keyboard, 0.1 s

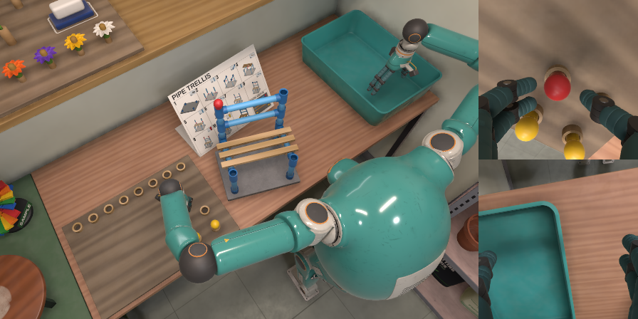R 525 995 866, 0 100 0, -88 0 -47, 126, tips 0 -75 146, 12 74 147, -12 74 147. L -234 1194 421, 0 100 -1, 42 1 91, 44, tips 0 31 145, 12 -30 146, -12 -30 147. Base. Camera 2093, -2 88 48, 100 3 0

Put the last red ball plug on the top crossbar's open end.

L> f5 x1
